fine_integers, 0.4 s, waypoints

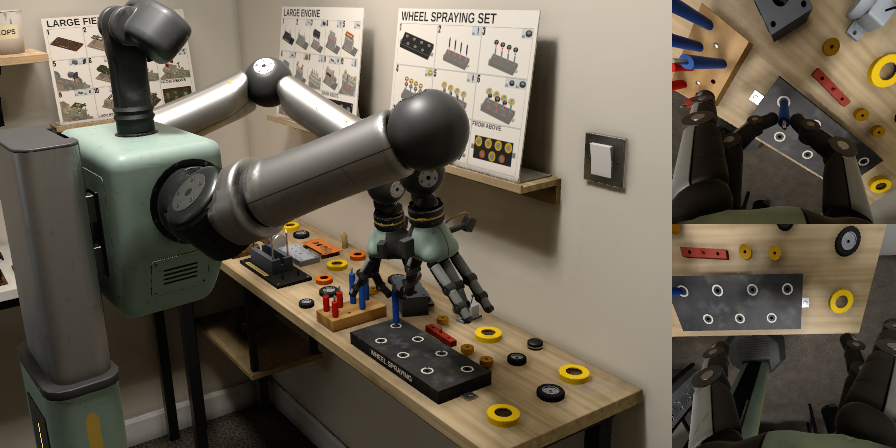R 444 -292 175, 11 -1 -99, 0 -100 1, 126, tips 0 -76 145, 23 103 129, 0 74 147, -23 103 129. L 517 -81 104, 11 7 -99, 50 -87 -1, 13, tips 0 16 145, 23 -83 144, 0 -14 147, -23 -83 144. Base. Camera -371 -1229 718, 52 80 -31, 83 -56 -5
44427,-29202,17526,31238,-44,1797,12610,0,-7555,14499,2303,10272,12907,0,7364,14674,-2303,10271,12907,51707,-8128,10431,-29918,-7938,-1926,1259,0,1608,14475,2303,-8274,14390,0,-1421,14652,-2303,-8273,14390,0,0,0

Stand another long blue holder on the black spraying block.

44414,-29183,17538,31236,-45,1798,12610,0,-7528,14510,2303,10203,12952,0,7360,14675,-2303,10203,12952,51826,-7415,14725,-30007,-7682,-1930,3689,0,2999,14477,2303,-9557,13526,0,-2747,14649,-2303,-9557,13526,-11,0,0
